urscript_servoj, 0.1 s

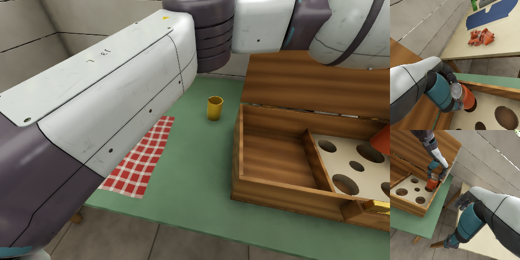R joints 135 116 -67 124 97 -82 12, 418 -595 280, 0 0 -100, 100 -4 0, 100, tips 21 -2 154, 30 118 154, 6 118 154. L joints 134 -8 -87 78 71 -67 47, 690 -423 174, -1 0 -100, -72 69 0, 46, tips 21 -18 153, 30 -85 155, 5 -84 155. Torso joints 292. Base. Camera 252 24 442, 66 21 -72, 30 -95 0
servoj([2.3585, 2.0188, -1.1627, 2.1712, 1.6983, -1.4389, 0.2139]) # right
rq_move(41) # right
set_thumb([0.021, -0.002, 0.154]) # right
set_index([0.030, 0.118, 0.154]) # right
set_middle([0.006, 0.118, 0.154]) # right
servoj([2.3306, -0.1376, -1.5163, 1.3651, 1.2473, -1.1656, 0.8274]) # left
rq_move(156) # left
set_thumb([0.021, -0.018, 0.153]) # left
set_index([0.030, -0.085, 0.155]) # left
set_middle([0.005, -0.084, 0.155]) # left
set_torso([0.292])
set_base([0.000, 0.000, 0.0000])

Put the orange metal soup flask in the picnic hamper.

rq_move(40) # right
set_thumb([0.021, -0.003, 0.154]) # right
servoj([2.3052, -0.1286, -1.5307, 1.3802, 1.2218, -1.1534, 0.8377]) # left
rq_move(188) # left
set_thumb([0.025, -0.053, 0.146]) # left
set_index([0.029, -0.062, 0.147]) # left
set_middle([0.006, -0.072, 0.151]) # left
